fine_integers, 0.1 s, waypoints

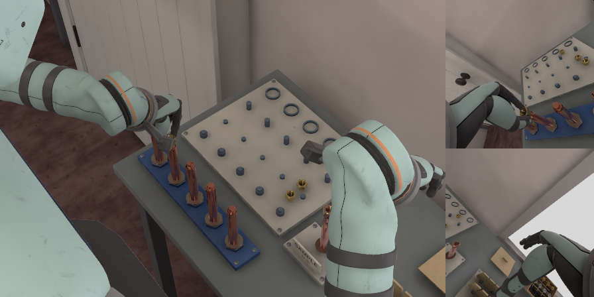R 449 -130 269, 0 0 -100, 100 0 0, 81, tips 13 -10 103, 18 89 104, 3 90 105. L 346 257 122, 0 0 -100, -90 -44 0, 6, tips 13 -26 105, 13 -51 105, 5 -37 61. Base. Camera 2 -404 998, 35 52 -78, 80 -61 -4
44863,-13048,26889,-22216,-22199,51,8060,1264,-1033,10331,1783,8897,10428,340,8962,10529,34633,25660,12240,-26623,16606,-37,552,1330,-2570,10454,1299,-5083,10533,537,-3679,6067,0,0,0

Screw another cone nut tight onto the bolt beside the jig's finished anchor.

44847,-13015,26907,-22220,-22202,37,8060,1258,-1031,10331,1785,8896,10429,337,8960,10529,34633,25660,12240,-19150,24946,57,0,1343,-3667,10078,1511,-3902,10146,539,-3683,5638,27,-69,2
